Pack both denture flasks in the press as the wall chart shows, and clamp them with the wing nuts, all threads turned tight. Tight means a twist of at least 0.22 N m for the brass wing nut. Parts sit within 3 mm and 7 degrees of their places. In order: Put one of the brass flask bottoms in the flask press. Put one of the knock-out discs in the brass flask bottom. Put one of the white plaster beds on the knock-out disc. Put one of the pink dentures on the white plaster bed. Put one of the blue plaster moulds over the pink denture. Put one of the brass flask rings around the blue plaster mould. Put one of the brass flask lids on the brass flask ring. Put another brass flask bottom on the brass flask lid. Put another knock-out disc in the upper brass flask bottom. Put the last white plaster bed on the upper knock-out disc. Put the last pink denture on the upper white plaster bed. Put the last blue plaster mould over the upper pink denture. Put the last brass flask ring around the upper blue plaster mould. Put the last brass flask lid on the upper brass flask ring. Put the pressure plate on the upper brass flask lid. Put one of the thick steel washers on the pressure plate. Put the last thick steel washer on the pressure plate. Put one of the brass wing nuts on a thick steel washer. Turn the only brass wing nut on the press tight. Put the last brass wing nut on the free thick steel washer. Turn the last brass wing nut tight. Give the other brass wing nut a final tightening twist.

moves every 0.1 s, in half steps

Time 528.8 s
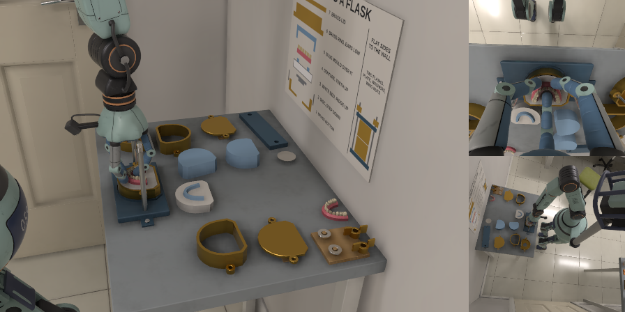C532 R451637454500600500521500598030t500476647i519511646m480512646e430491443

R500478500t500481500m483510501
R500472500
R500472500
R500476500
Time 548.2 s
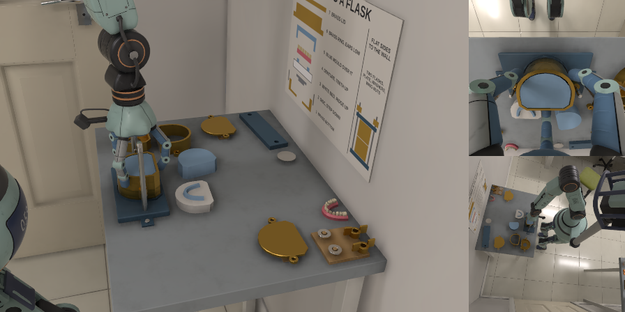C532 R455636456500600500525500597083t500449647i542523647m457524647e429491443

R499456498t500489500i512507500m490506500
R499428498t500493500i509506500m492505500
R500404500m496503500
R500392500i501501500
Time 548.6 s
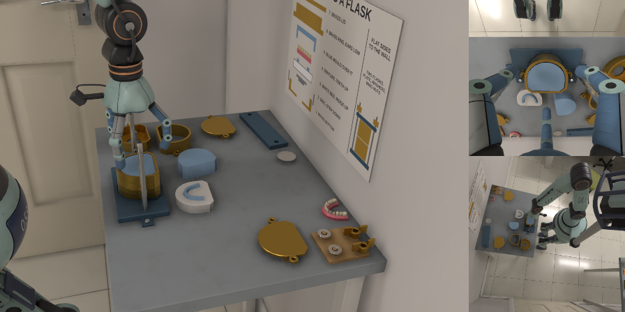C532 R455621456500600500525500597103t500440647i551530647m449529647e415483436

R503392503
R512398521501498502500
R523422541
R537474565498496501500
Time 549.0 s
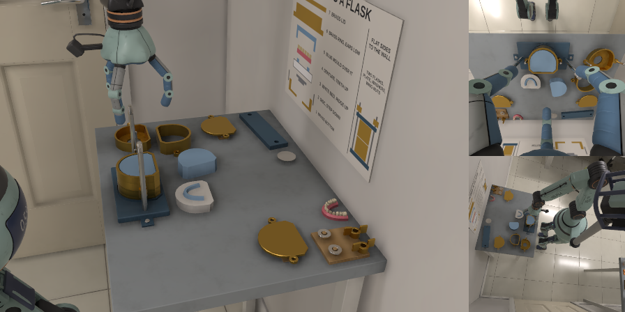C532 R457600460500600500524500597103t500441647i551530647m449529647e401478429

R549524586
R553552591500496500500
R551556590
R548556589503496500500
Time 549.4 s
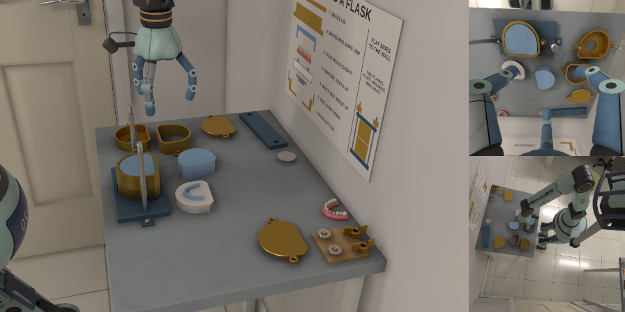C532 R468608479500600499521501598103t500441647i551530647m449529647e417485442

R548556589503496500500
R550556591502496499500
R550558591502496499500
R548556589502496499500
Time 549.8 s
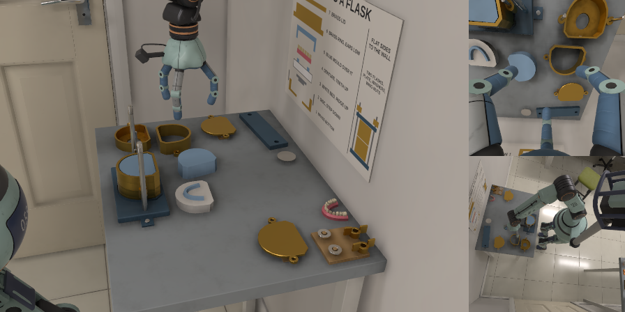C532 R478620499499600499518501598103t500441647i551530647m449529647e431497457

R548556589502496499500
R551558590503496497500
R549558586503496497500
R542556574502496499500
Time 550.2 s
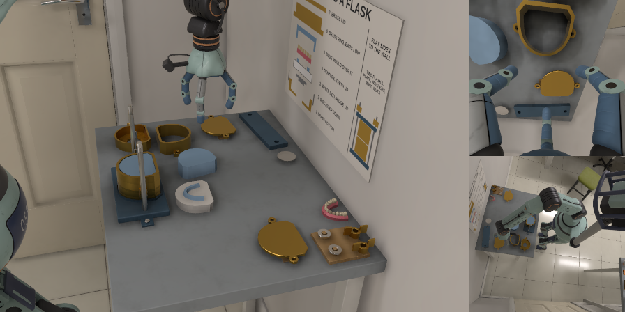C532 R489632518499600500515500599103t500441647i551530647m449529647e441514471

R531550557
R519542533502498499500
R509530511
R501514502
